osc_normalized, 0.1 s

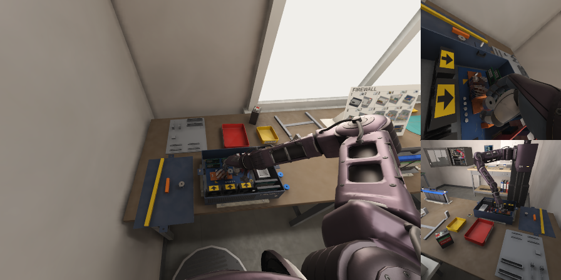R 443 -183 58, -1 0 -100, 78 63 -1, 28, tips 12 19 104, 20 60 105, 5 60 105, -8 34 54, -18 33 49. Base. Head -12 48. Camera 127 -21 660, 66 -14 -74, -21 -98 0

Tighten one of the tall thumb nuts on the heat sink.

[0.003, 0.004, -0.002, 0.000, 0.000, 0.014, 0.30, 0.000, 0.000, 0.000, 0.000, 0.000, 0.000, 0.000, 0.000, 0.000, 0.000, 0.000, 0.000, 0.000, 0.000, 0.000, 0.000, 0.000, 0.000, 0.000, 0.000]
